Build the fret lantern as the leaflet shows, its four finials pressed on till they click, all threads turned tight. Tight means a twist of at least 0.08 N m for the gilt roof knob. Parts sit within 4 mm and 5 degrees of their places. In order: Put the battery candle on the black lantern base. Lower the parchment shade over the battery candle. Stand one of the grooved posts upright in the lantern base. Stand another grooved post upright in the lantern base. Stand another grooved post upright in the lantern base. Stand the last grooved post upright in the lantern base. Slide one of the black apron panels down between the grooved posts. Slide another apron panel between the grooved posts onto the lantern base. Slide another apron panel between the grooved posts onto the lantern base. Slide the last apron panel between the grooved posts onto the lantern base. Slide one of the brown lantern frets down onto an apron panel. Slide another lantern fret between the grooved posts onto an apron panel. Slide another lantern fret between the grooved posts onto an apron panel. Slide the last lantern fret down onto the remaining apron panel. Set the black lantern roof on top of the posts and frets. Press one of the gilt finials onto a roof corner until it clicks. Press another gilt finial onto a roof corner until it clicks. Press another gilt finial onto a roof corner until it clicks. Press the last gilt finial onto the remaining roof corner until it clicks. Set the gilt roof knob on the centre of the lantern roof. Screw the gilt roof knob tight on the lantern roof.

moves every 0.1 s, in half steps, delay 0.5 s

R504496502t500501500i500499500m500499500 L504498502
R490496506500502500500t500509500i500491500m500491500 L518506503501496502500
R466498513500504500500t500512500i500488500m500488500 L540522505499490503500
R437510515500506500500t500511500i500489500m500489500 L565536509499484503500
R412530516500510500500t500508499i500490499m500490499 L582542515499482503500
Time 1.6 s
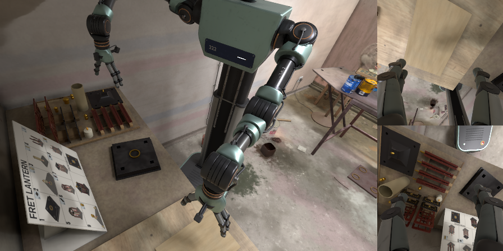C542 R420637465500600500585500447126t500425646i512574647m488574647e437542534 L533662322500600500415500553126t500575645i512426647m488426647e575609389

R406546508500512500500t500506500i500489500m500489500 L588542521499482503500
R414558492501512502500t500506500i500489500m500489500 L584536525498484504500
R428566475499514503500t500506500i500488500m500488500 L578530531497488502500
R448574454499516503500t500507500i500489500m500489500 L579526540497490499500
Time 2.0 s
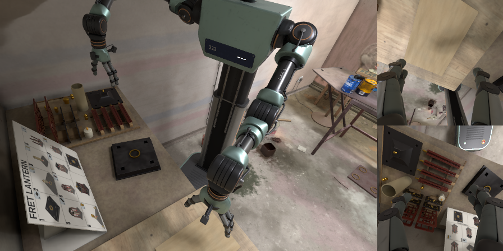C542 R415638466501600500584499445112t500435646i512564647m488564647e437543534 L538665322499600500413499549126t500575645i512426647m488426647e578612390

R471578438499514503500t500508500i500489500m500489500 L579522549499492498500
R492560447499510503500t500508500i500490500m500490500 L580516558499494498500
R505524476498506501500t500509500i500495500m500495500 L574512561497496499500
Rt500509500i500496500m500496500 L548504544
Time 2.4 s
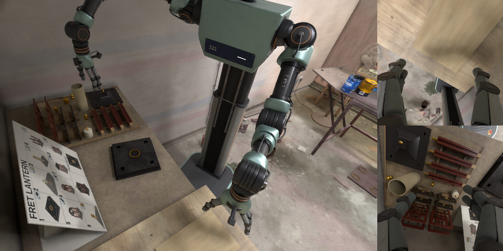C542 R395649466501600500579500438091t500443646i512551647m488551647e434538516 L556674327497600498407498537126t500575645i512426647m488426647e593625397

R506496506t500509500
Rt500502499i500495499m500495499 L502498503
Rt500515497i500486497m500486497
Rt500503500i500498500m500498500
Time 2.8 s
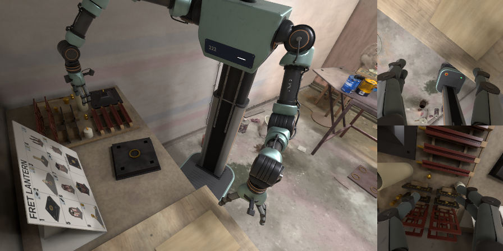C542 R389664455500600501573501432069t500452646i512538647m488538647e434546489 L572679337498600496405500532126t500575645i512426647m488426647e610635407

Ri500503501m500503501
R507494505
R508492507 L505496501
hold
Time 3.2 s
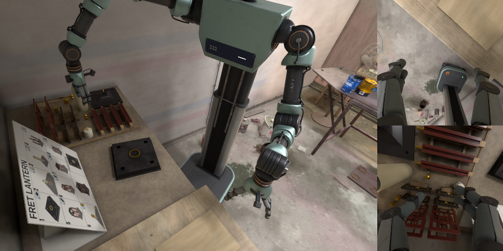C542 R390663455500600500573500431057t500460645i512534646m488534646e434547488 L576679342498600495405500532126t500575645i512426647m488426647e618637411

R503496501
hold
hold
hold
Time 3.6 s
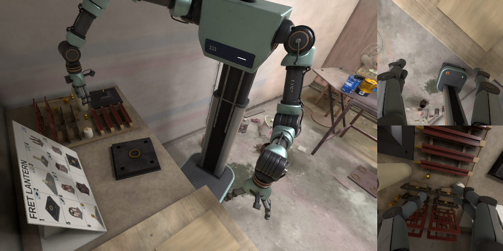C542 R390663455500600500573500431053t500464646i512534647m488534647e434547488 L576679341498600495405500532126t500575645i512426647m488426647e617637411

R504494507
R505488516501502497500
R505482525502504496500
R507478533503504494500
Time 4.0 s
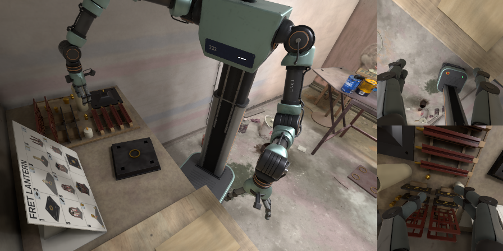C542 R390663455500600500573500431054t500463646i512535647m488535647e434546488 L576679341498600495405500532126t500575645i512426647m488426647e618636411

R511472540502506492500
R516470548504508491500
R522468554506508490500
R526466557505506488500
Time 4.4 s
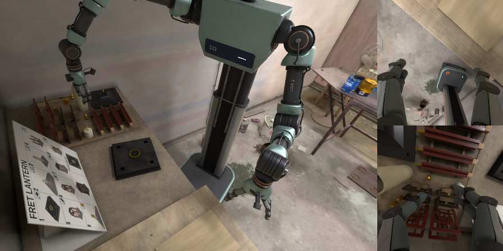C542 R390662457501600500572499431054t500463646i512535647m488535647e434546490 L576679341498600495405500532126t500575645i512426647m488426647e618636411

R530468556504506486500
R535472553504504486500
R540474549505504488500
R543476542506502490500
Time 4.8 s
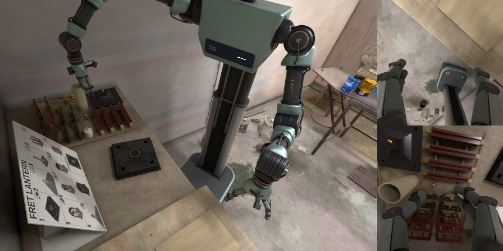C542 R393656466507600502569497427054t500463646i512535647m488535647e433543499 L576679341498600495405500532126t500575645i512426647m488426647e618636411

R545480534504500491500
R545484525503498494500
R540486514
R537486504500498500500
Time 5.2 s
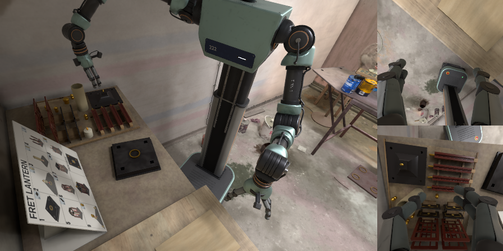C542 R399650477516599504565493425054t500463646i512535647m488535647e433542517 L576679341498600495405500532126t500575645i512426647m488426647e618636411

R533488493499496503500
R529488486500496507500e509556523
R525484479499496510500e508562518
R520482470496498514500e507570512
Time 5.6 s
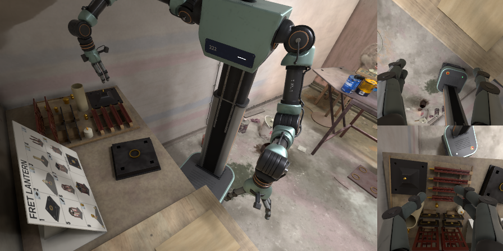C542 R408647483521597507565491424054t500463646i512535647m488535647e435549534 L576679341498600495405500532126t500575645i512426647m488426647e617636411

R514480469496500514500
R512478468495500515500
R508478470495500512500
R507478473495502512500
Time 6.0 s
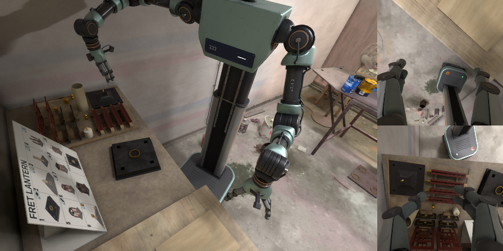C542 R413645481518598507567493426054t500463646i512535647m488535647e438563544 L576679341498600495405500532126t500575645i512426647m488426647e617636411

R506480474494502510500
R503484482496502509500
R505488488497502506500
R504492495
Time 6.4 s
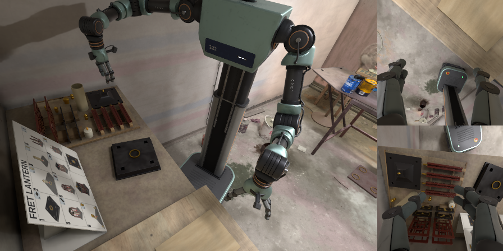C542 R415641474508600504568498427054t500463646i512535647m488535647e439576546 L576679341498600495405500532126t500575645i512426647m488426647e617636411

hold
hold
hold
R504498502
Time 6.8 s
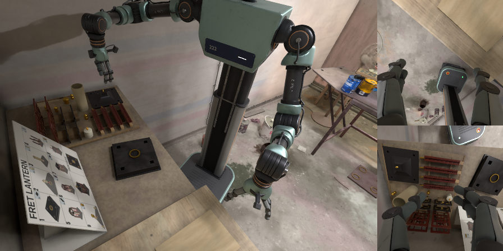C542 R416637468501600500567500426054t500463646i512535647m488535647e440585543 L576679341498600495405500532126t500575645i512426647m488426647e617636411

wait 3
R493506488 L512496528500502500500
R481516472 L520494555502506499500
R476538454 L528492576502508499500
R471558445 L530490584502510499500
R468574437 L534492591503512498500
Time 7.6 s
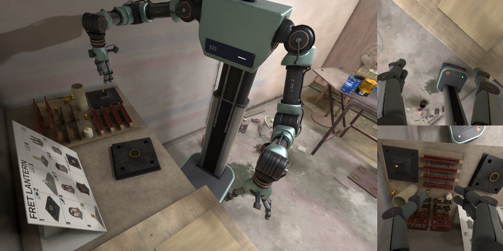C542 R416637467500600500567500425054t500463646i512535647m488535647e440586543 L576679341498600495405500532126t500575645i512426647m488426647e617636411

R465584432 L537490596504512500500
R463594431 L537490601504512500500
R464598433 L538490605504514500500
R466594441 L537490604504512500500
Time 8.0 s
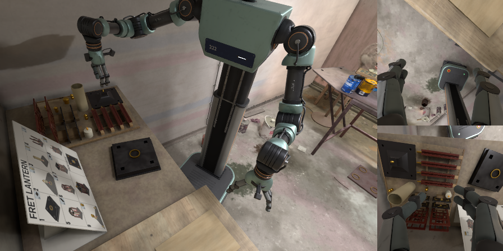C542 R412641462501600500567499425054t500463646i512535647m488535647e444604531 L579678351499600496406500535126t500575645i512426647m488426647e624638418

R470588448 L535490600503512498500
R478574462 L530490584502510499500
R485554478 L523492563503508501500
R492530491 L515496538
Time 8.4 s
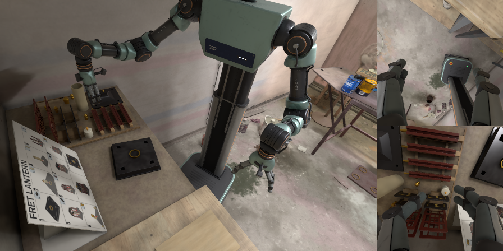C542 R404659447501600500567499425054t500463646i512535647m488535647e452620508 L586676371499600497410501543126t500575645i512426647m488426647e637638431

R499510498 L506498515502502499500
hold
hold
hold
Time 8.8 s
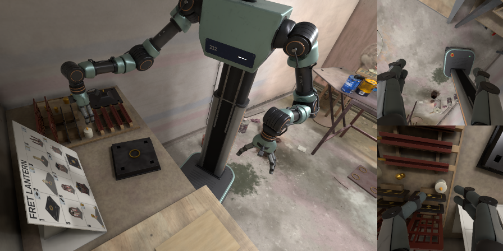C542 R398678436501600501567499426054t500463646i512535647m488535647e455620490 L593674392500600499414501551126t500575645i512426647m488426647e651634444

hold
hold
hold
R499496503 L502500503
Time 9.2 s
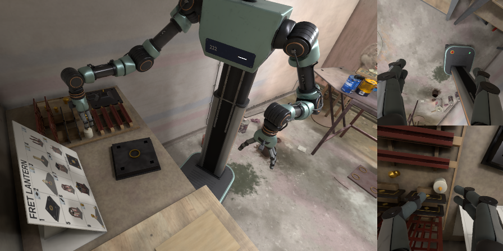C542 R397682435500600500567500426054t500463646i512535647m488535647e456620488 L595673397500600500415500553126t500575645i512426647m488426647e654632447

R498496501
hold
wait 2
R501512502498498501500
R501528502
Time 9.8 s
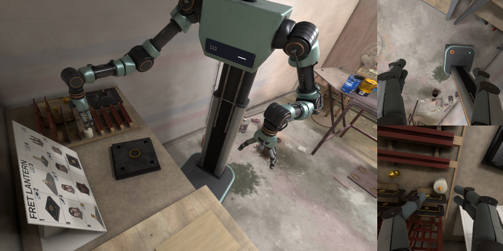C542 R397682435500600500567500425054t500463646i512535647m488535647e456620488 L595674397500600500415500553126t500575645i512426647m488426647e654632447

R501534502
R500532500t500504500i500496500m500496500
R501532502t500505500i500495500m500495500
R503534501t500505500i500495500m500495500
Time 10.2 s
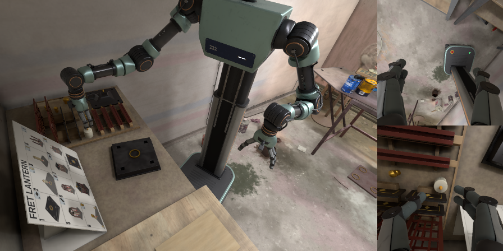C542 R397682434500600500567500426054t500463646i512535647m488535647e456620488 L595674397500600500415500553126t500575645i512426647m488426647e654632448

R503530501t500505500i500494500m500494500
R501524502t500505500i500494500m500494500
R501514502t500506500i500494500m500494500
Rt500506500i500494500m500494500
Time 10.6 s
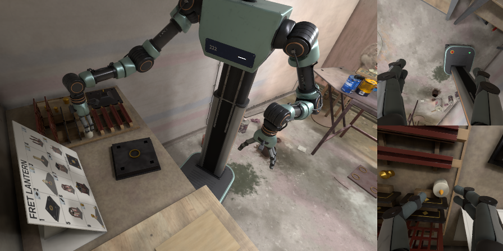C542 R396689434500600500567500426051t500465646i512533647m488533647e456620486 L595674397500600500415500553126t500575645i512426647m488426647e654632448

Rt500506500i500494500m500494500
R501498502t500503500i500499500m500494500
Rt500503499i500498499m500498499
Rt500507498i500494498m500496498
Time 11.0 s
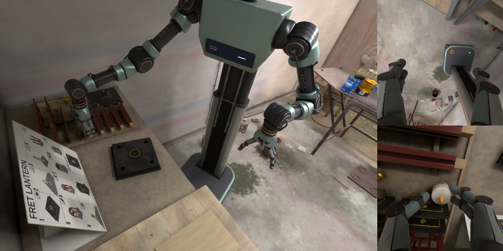C542 R396696434500600500567500426038t500471646i512527647m488527647e457619484 L595674397500600500415500553126t500575645i512426647m488426647e654632448

R501494502t500509497i500492498m500494498
R501474502i500493498 L501498502
R506454499i500493498
R534448487500498500500t500509497m500494498
R566452474500496500500
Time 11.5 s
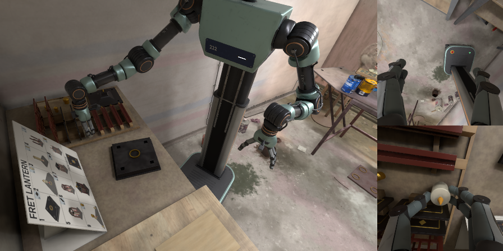C542 R396696434500600499567500426032t500475646i512524647m488522647e457619484 L595674397500600500415500553126t500575645i512426647m488426647e654632448

R597464460500492500500i500492498m500493498
R616472449500490500500t500510497i500491498m500492498
R623480445500490500500t500511496i500490497
R627486445500490500500
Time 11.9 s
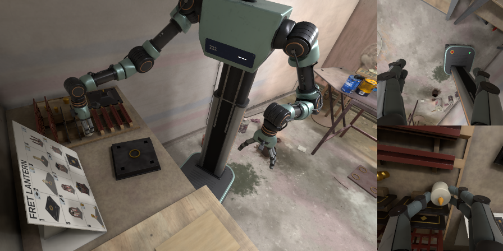C542 R397692434500600500567500426030t500476646i512523647m488522647e457620485 L595674397500600500415500553126t500575645i512426647m488426647e654632448

R624492447502492499500t500511497
R624498447502492499500
R618504448500490500500
R606508455500490500500
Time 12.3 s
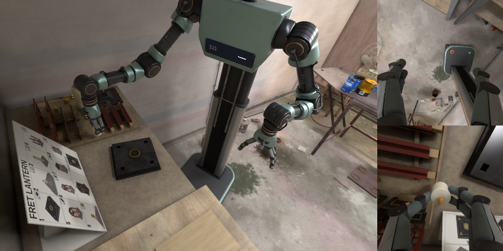C542 R415684426499600499571500430030t500476645i512523647m488522647e466628488 L595673397500600500415500553126t500575645i512426647m488426647e654632448

R579516468
R548518479499496498500
R521514492
hold
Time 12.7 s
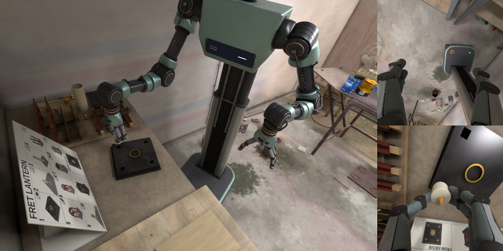C542 R442682414499600500576501434030t500476645i512523647m488522647e485635481 L595674397500600500415500553126t500575645i512426647m488426647e654632448

hold
hold
hold
hold
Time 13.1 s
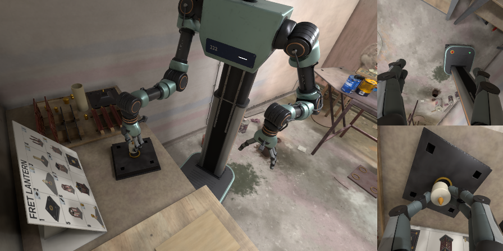C542 R459685407499600500579501438030t500476645i512523647m488522647e499636475 L595674397500600500415500553126t500575645i512426647m488426647e654632448

R498502501
R498508501
R498510501497500499500
R499510503
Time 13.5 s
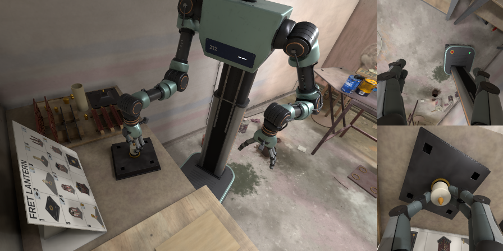C542 R460686406500600500579500439030t500476645i512523647m488522647e500636475 L595674397500600500415500553126t500575645i512426647m488426647e654632448

R500508504
R499508503
R501510502
R501508502
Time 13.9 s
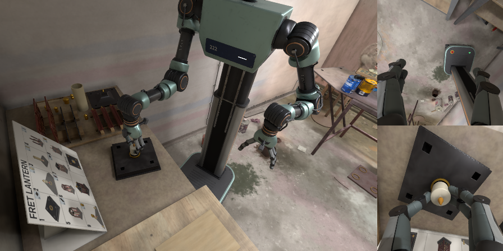C542 R460688406500600500579500439030t500476645i512523647m488522647e500636475 L595674397500600500415500553126t500575645i512426647m488426647e654632448

R501504502
hold
hold
R499502503t500506499i500495499m500496499
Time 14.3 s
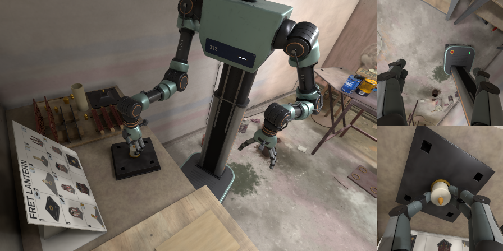C542 R460690406500600499579499439030t500476645i512523647m488522647e500637476 L595674397500600500415500553126t500575645i512426647m488426647e654632448

Rt500501500i500499500m500499500
Rt500498500i500502500m500502500
R499500503t500497500i500503500m500503500
R499498503t500496500i500504500m500504500
R499492503t500493500i500508500m500509500
R501474502i500506500
R501454502
R497442502500502500500m500502500
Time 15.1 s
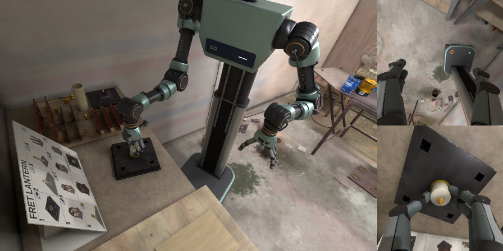C542 R460691406500600499579499439032t500474646i512524647m488523647e499637476 L595674397500600500415500553126t500575645i512426647m488426647e654632448

R487440505500508500500t500497500i500504500m500503500
R453446515499524503500t500489500i500512500m500511500
R418454526500540504500t500487500i500513500m500513500
R394462536499552505500
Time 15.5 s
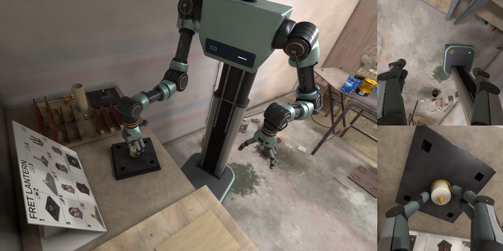C542 R459689406500600499579499439045t500468646i512531647m488530647e500637476 L595674397500600500415500553126t500575645i512426647m488426647e654632447

R387468544499558505500
R386470554499558505500
R388470562500560507500
R394472568500558507500
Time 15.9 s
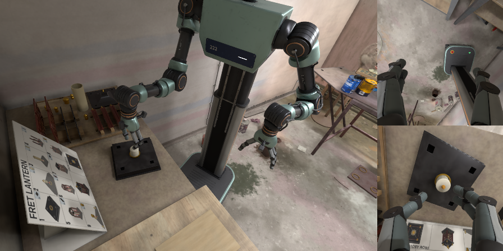C542 R455677407499600498574500433054t500464646i512535647m488535647e496636475 L595674397500600500415500553126t500575645i512426647m488426647e654632447

R397474573500558507500
R402476578500556507500
R403476584500558507500
R409478590501558506500
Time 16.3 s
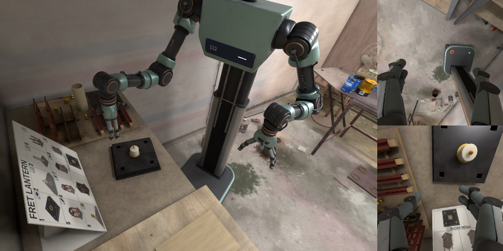C542 R432670416495600499541501409074t500454646i512545647m488545647e477632481 L595674397500600500415500553126t500575645i512426647m488426647e654632447

R413480594501556506500
R419482600501554506500
R425482606501554506500
R431484609504554507500
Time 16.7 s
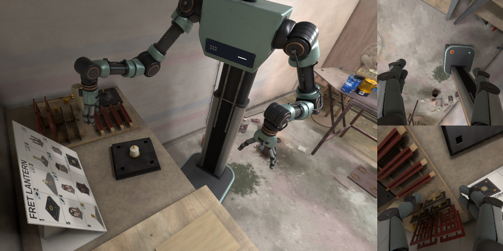C542 R409665431490599502499502400074t500454646i512545647m488545647e462626491 L595674397500600500415500553126t500575645i512426647m488426647e654632447

R437488610504554507500
R444492606503550505500
R452494601503546505500
R467502579502534503500
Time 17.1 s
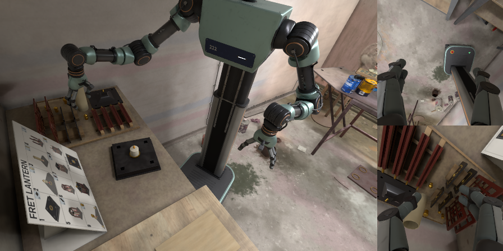C542 R389661451488599508458502409074t500454646i512545647m488545647e450618503 L595674397500600500415500553126t500575645i512426647m488426647e654632447

R482506552502522503500
R493504525501510502500
hold
hold
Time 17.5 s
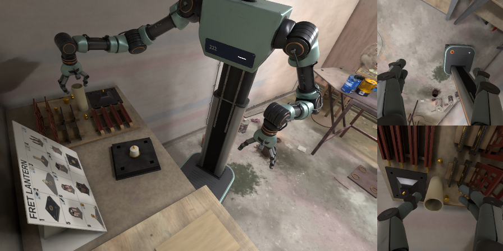C542 R375659474488598515426501432074t500454646i512545647m488545647e444610515 L595673397500600500415500553126t500575645i512426647m488426647e654632447

hold
hold
hold
hold
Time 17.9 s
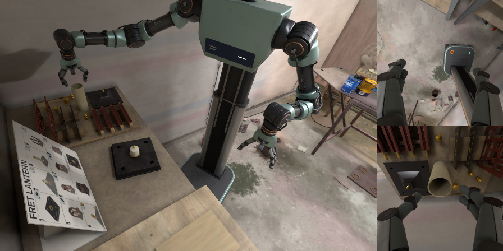C542 R370660486489598518415500447074t500454646i512545647m488545647e442606520 L595673397500600500415500553126t500575645i512426647m488426647e654632447

hold
R504498500
hold
R504498500
hold
R503498501
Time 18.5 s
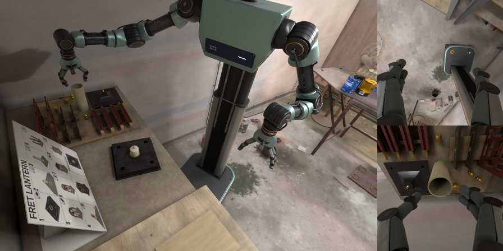C542 R370660486489598518415501447074t500454646i512545647m488545647e442606520 L595673397500600500415500553126t500575645i512426647m488426647e654632447

R503500501
R503510501
R504522500499502503500t500504500i500496500m500496500
R504530500t500505500i500495500m500495500
R503530501
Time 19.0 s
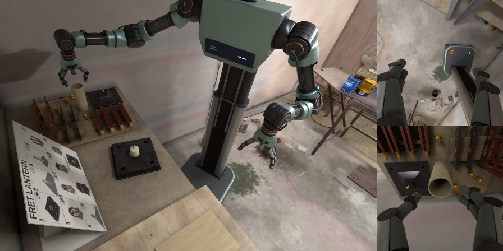C542 R370660486489598518415501447074t500454646i512545647m488545647e442606520 L595673397500600500415500553126t500575645i512426647m488426647e654632447

R503524501t500505500i500495500m500495500
R503518501t500505500i500495500m500495500
R502510499t500505500i500495500m500495500
Rt500505500i500495500m500495500
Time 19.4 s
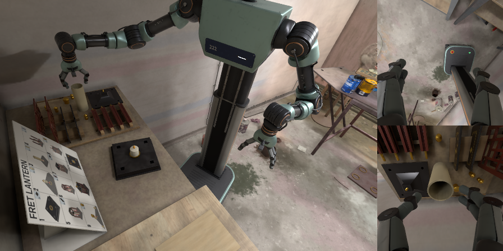C542 R370664486489598518415500448071t500455646i512543647m488544647e443607520 L595674397500600500415500553126t500575645i512426647m488426647e654632447

R503500501t500505500i500495500m500495500
Rt500505500i500495500m500495500
R504500502t500500499i500495500m500500499
Rt500503499i500498499m500498499
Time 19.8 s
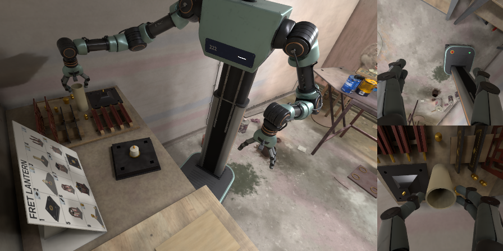C542 R370669486489598518415500448060t500461646i512538647m488538647e444609518 L595673397500600500415500553126t500575645i512426647m488426647e654632447

R501500502t500507499i500496499m500495499
Rt500509499
Rt500508499
Ri500495500m500494500
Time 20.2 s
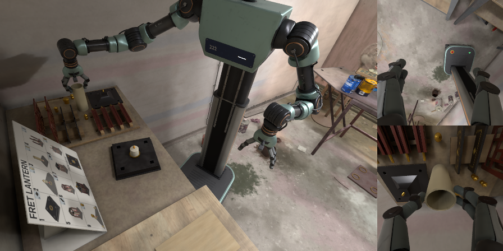C542 R370670486488598518415499448053t500465646i512534647m488535647e444609518 L595673397500600500415500553126t500575645i512426647m488426647e654632447

R503496501i500495499
R503478501
R503456498500496500500
R513444486500484500500
R524444470500466500500
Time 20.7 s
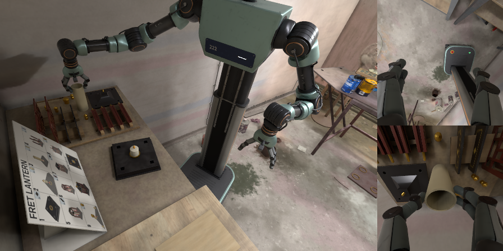C542 R370670486489598518415499448052t500465645i512533647m488534646e444610518 L595674397500600500415500553126t500575645i512426647m488426647e654632447

R537448448500444500500
R548450431500426500500
R554454418500416500500
R557456411500408500500
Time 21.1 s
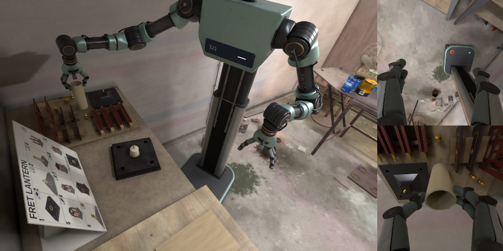C542 R370664485488598517416499446051t500465645i512533646m488534647e444608519 L595673397500600500415500553126t500575645i512426647m488426647e654632447

R557460414502408499500
R553462416502412499500
R548466424499420498500
R539474440499436498500
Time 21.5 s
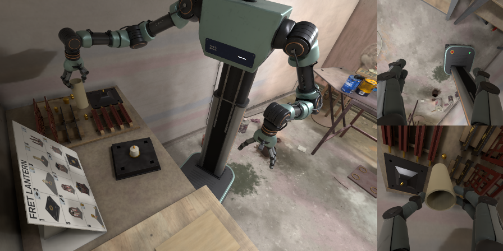C542 R378654473481598511449499414051t500465645i512533646m488534647e444608523 L595673397500600500415500553126t500575645i512426647m488426647e654632448

R529482458500452500500
R519488473500468500500
R511492487500482500500
hold
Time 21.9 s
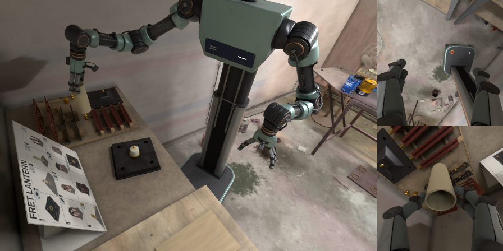C542 R390646454479598498512500401051t500465645i512533646m488534647e446612518 L595674397500600500415500553126t500575645i512426647m488426647e654632448

hold
hold
hold
hold
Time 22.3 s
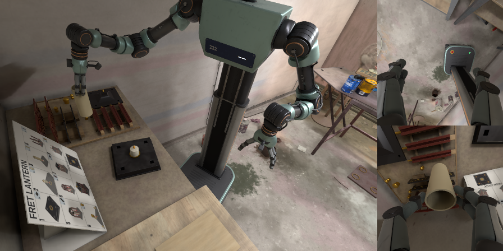C542 R395642445481598491543500410051t500465645i512533646m488534647e447615512 L595674397500600500415500553126t500575645i512426647m488426647e654632448

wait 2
B499503501
B498512503
B495525506
R511494498 B492537509
B490548512
B489556514
